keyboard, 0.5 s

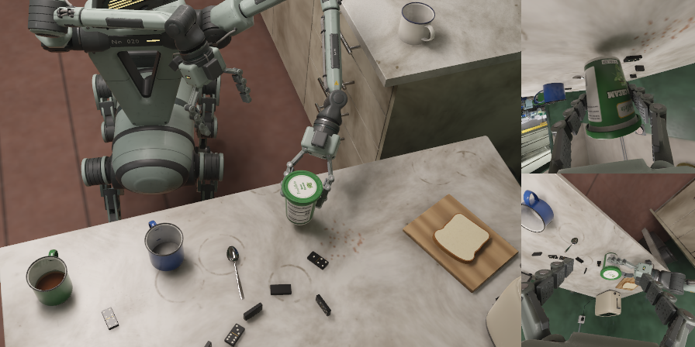R -57 1127 1024, 38 88 -27, 70 -8 71, 116. L 118 1293 929, -33 42 -84, 93 1 -37, 75. Camera 2140, 1 79 61, 100 -2 0

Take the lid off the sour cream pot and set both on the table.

R> d67 f43 s53 k8 q14 l6 L> a62 w20 e12 x5
